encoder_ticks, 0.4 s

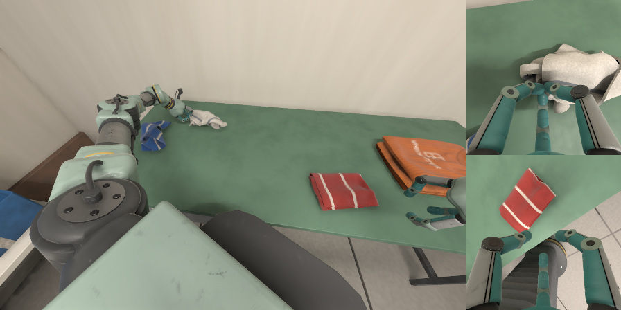R joints 108 56 -100 121 -116 87 -9, 482 -224 1005, 30 17 -94, -60 -74 -32, 45, tips 0 -30 146, 26 15 147, -26 15 147. L joints 71 67 -89 36 -67 51 -109, 564 712 845, 62 1 -79, 52 -75 40, 0, tips 0 10 144, 5 -4 142, -5 -4 142. Torso joints 335. Base. Head 36 48. Camera 89 48 1367, 54 39 -75, 59 -81 0
3279,2685,913,3429,726,3034,1949,45,0,-30,146,26,15,147,-26,15,147,2857,2807,1034,2456,1291,2628,806,0,0,10,144,5,-4,142,-5,-4,142,335,0,0,2048,2459,2594

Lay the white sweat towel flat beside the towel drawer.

3279,2686,913,3429,726,3034,1949,44,0,-30,146,26,15,147,-26,15,147,2908,2859,1005,2563,1228,2617,897,29,0,-16,126,-23,13,116,23,13,115,335,0,0,2048,2457,2595
